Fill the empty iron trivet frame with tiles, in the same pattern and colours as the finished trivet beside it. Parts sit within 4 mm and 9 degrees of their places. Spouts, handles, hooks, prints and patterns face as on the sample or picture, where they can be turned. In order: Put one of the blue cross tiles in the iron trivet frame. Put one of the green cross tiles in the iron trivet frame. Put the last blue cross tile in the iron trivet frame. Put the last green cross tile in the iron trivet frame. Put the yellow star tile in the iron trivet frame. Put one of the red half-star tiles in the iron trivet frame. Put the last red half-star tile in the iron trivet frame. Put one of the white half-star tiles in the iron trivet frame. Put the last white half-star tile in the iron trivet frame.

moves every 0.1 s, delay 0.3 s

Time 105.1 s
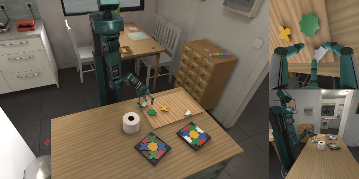C540 R532721473533594487414535536061t500463653i534520653m466520653e468716527

Rt500509497i489493496m512493496
hold
hold
Rt500501500
R500498500
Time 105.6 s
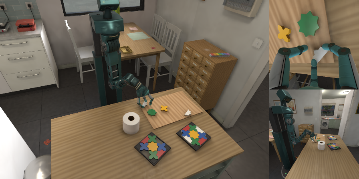C540 R532722473533594487414535536050t500472651i531518652m469518652e467716528

R501494499499499500500
R503489497499497500500
R506485495500495500500
R511484489500490500500
R517485483500485500500
R523488478501481500500
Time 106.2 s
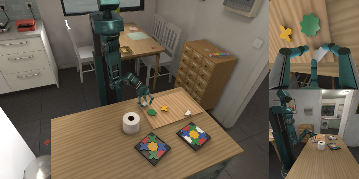C540 R533718472533593487413536533048t500474650i531518652m469518652e471716523

R526492475500478500500
R527495473500476500500
R528498473500476500500
R528501473500476500500
R527503473500477500500
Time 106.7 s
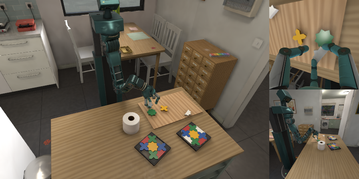C540 R545712462535594499406535502048t500474650i531518652m469518652e483708501

R526506474500478499500
R524510477500480499500
R519514482500484500500
R513516487499489500500
R507515493499494500500
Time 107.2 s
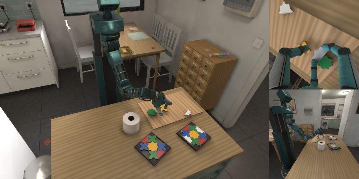C540 R560714448533593515415536462048t500474650i531518652m469518652e496693481

R502512498
R500508500
R500504500500500500500
hold
R500500500
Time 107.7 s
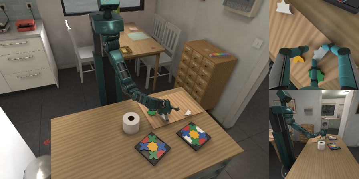C540 R565721443530594519421535450048t500474650i531518652m469518652e499688477

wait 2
Rt500498500i492495497m508495497
R501500501t500488502i501501500m499501500
Rt500477502i512507500m489507500
R500499500t500476502i515509500m485509500
R500495500i514508500m485508500
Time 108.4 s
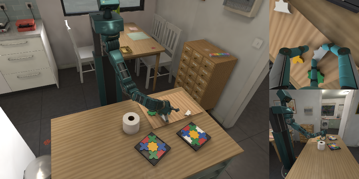C540 R565722443530594519421535450049t500473650i531518652m469518652e499688477

R500492500i508504500m492505500
R500491500
R499492500499502500500
R498491500497506501500
R498491500494510503500
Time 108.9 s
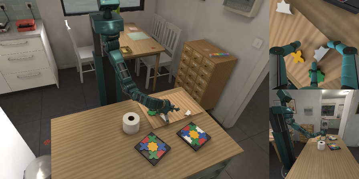C540 R565719443530594519421535450090t500447653i546527652m453527652e499687477

R497493500491515505500
R496495499489519507500
R496497499489521509500
R496498498489522510500
R496499498489523510500
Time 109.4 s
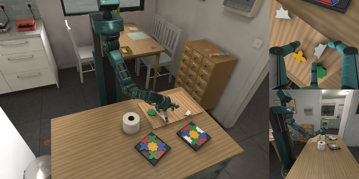C540 R564715442527596503411526462090t500447653i547527652m453527652e499693484

R496499498490523511500
R496500498491523512500
R496500497492522513500
R496501496493522514500
R496503496494522514500
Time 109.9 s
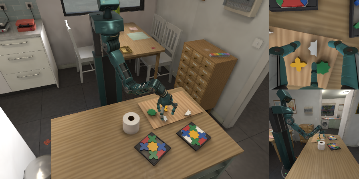C540 R561714441503597477400503501090t500447653i547527652m453527652e504696493

R496503497495520513500
R497503497496517512500
R498503498498512508500
R499502499499507505500
R498501499499504502500
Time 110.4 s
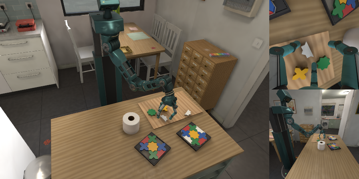C540 R558715439468591472410481540090t500447653i547527652m453527652e514691496

hold
hold
hold
hold
R503504501500499501500t500506500i495497500m505497500
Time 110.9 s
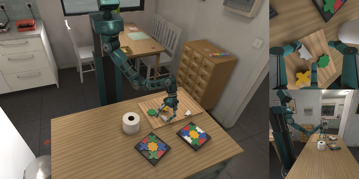C540 R557716438460588474417477550090t500447653i547527652m453527652e516689496

R505509503t500511500i490494500m510494500
R505511503t500512500i489494500m510494500
R503511502501500500500t500512500i490494500m510494500
R501507500t500512500i490494500m510494500
R500503500t500507500i493496500m507496500
Rt500504499i495497499m505497499
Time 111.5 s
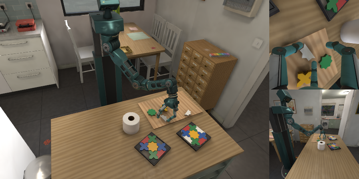C540 R559720439459588474416476549070t500458653i538522652m462522653e516690497

Rt500506498i493496498m509495497
Rt500508497i491495497m511493496
hold
Rt500510497i494496498m512493496
Rm512493497
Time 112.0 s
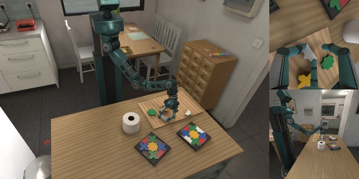C540 R559721439459588475416475549052t500465652i527516651m468518652e516690497

R500497500
R499493499
R497486494
R494480488500499500500
R489475479500498500500
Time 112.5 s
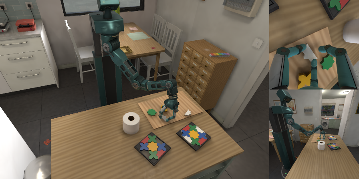C540 R559720439459588475416475549046t500465652i520511649m469518652e516690497

R483472469500497500500
R478473459500497500500
R474477452500496500500
R472480450500496500500
R472482449500496500500
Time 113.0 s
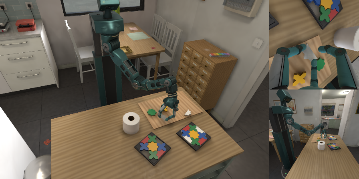C540 R553708428460588473415476546046t500465652i520511649m469518652e516683487

R472485449500496500500
R472487449500495500500
R472489448499495499500
R472492448499496499500
R474496453499496500500
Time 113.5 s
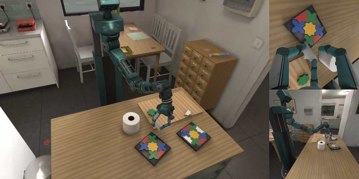C540 R538698400462588471412475539046t500465652i520511649m469518652e508671469

R479499461500496500500
R486501473
R492501483499498499500
R496501492
hold
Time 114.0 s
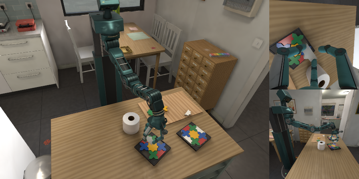C540 R525695376464588468409475533046t500465652i520511649m469518652e501656458

hold
hold
hold
hold
R501500500
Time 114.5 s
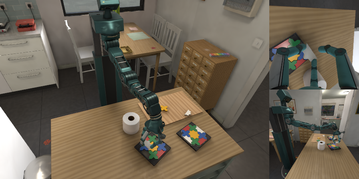C540 R523696371466588467408476532046t500465652i520511649m469518652e499651455

hold
R501500500
hold
hold
Rt500510498m511492496
R500504500m511492496e501504500
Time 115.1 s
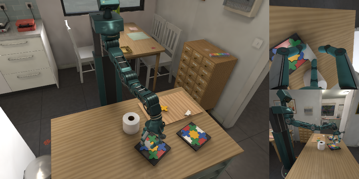C540 R523696371466588467408476532046t500465652i520511649m469518652e499651455

R500512500m511492496e500512500
R500521500m511492496e500518500
R500523500m511492496e500519500
R500518500m511492496e500517500
R500514500m511492496e501515500
R500514500m511492496e501515500
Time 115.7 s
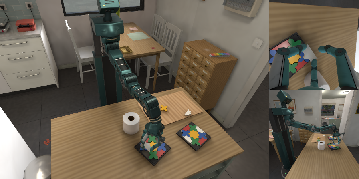C540 R523704371466588467408476532046t500465653i520511649m469518652e499658456

R500516500m511492496e500516500
R500516500m511492496e500516500
R500514500m511492496e500515500
R500508500m511492496e501513499
Rm511492496
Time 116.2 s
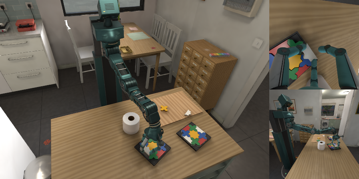C540 R523713371466588467408476532046t500465653i520511649m469518652e499667456

Rm511492496
Rm511492496
Rm511492497
Rm511492497
R499502500m511492497
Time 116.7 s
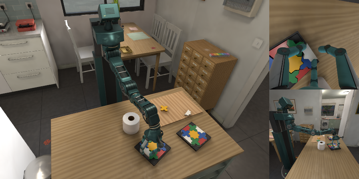C540 R523714371466588467408476532046t500465653i520511649m469518652e500670455

R499504501m511491496
R499506501m512491496
R499508500m512491496
R499507500m511491496
R500506500500499500500m511491496
R501503501m511491496
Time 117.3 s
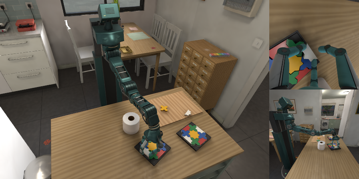C540 R523717372466588467408476532046t500466653i520511649m468518652e499672456

R502501502m511491496
R502500502m511491496
Rm511491496
Rm511491496
R500500500m511491496
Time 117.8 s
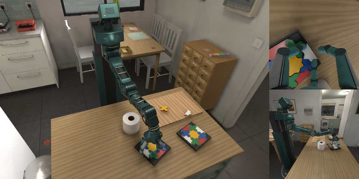C540 R523719372466588467408476531046t500466653i520511649m468518652e499673456

Rm511491496
Rm511491496
Rm511491496
Rm511491496
Rm511491496
Rm511491496
Rt500509497m510492497
Rt500504499m505496499
R499500499t500499500m499500500
Rt500499500i501501500
Rt500498500i502501500m499501500
R500500500t500498500i503502500m499501500
Rt500496500i504502501m497502500
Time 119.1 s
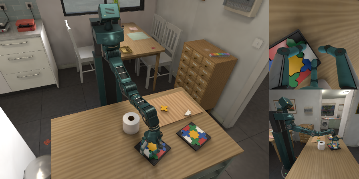C540 R523719372466588467408476531047t500464653i520511649m467519653e499673456

Rt500496500m497502500
Rt500496500i502501500
Rt500498500m499501500
R500499500t500493500i511506502m494504500
R500495500t500486500i517510503m488507500
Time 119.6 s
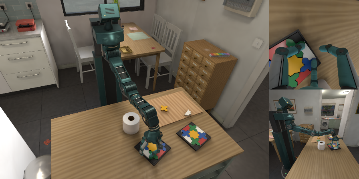C540 R523718372466588467408476531055t500461653i524514650m464521652e499673456

R504490503500498500500t500483500i520511503m487507500
R509485508500495500500t500491500i514508501m493504500
R518484517500490500500t500498500m499501500
R528484525500485500500t500502500i504502500
R536488532500481500500t500502500
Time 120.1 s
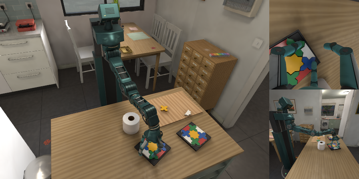C540 R524715373467588466407476529087t500445653i540523652m453527653e500674457

R541491536500478500500
R543495539500476500500
R543497540501476500500
R543498539501476500500
R544499538500476500500
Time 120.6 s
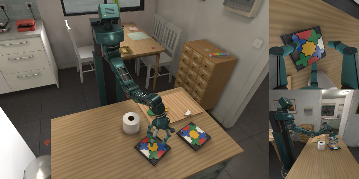C540 R543708389480588456403476496090t500446653i546526652m453527653e507684465

R544500539500476500500
R543501539501476500500
R543503538501475500500
R543504538500475500500
R543504538500476500500
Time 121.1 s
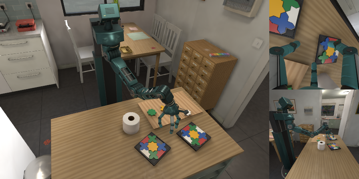C540 R567708411502588452415476453090t500446653i546527652m453527653e515688474

R544505539501476500500
R544507538501476500500
R543508537500476499500
R539509534500478499500
R534509530500481500500
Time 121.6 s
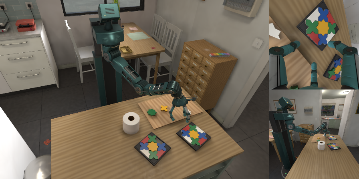C540 R592710433523588458446476419090t500446653i546527652m453527653e525684481

R525508522500486500500
R516506514500491499500
R508503507501495499500
hold
R499500499500500500500
